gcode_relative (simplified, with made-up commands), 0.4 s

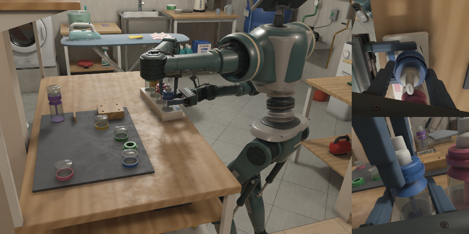R 353 273 80, 40 91 -8, 92 -40 -1, 52. L 353 273 124, 1 -1 -100, 64 77 0, 51. Base. Camera -602 1170 639, 64 -63 -44, -69 -72 3

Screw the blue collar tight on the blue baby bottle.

T1 G91 G1 X0.5 Y0.1 Z0.0 A-0.2 B0.0 C0.1 S70.3
T2 G91 G1 X0.5 Y0.0 Z0.0 A0.0 B0.0 C0.0 S68.4
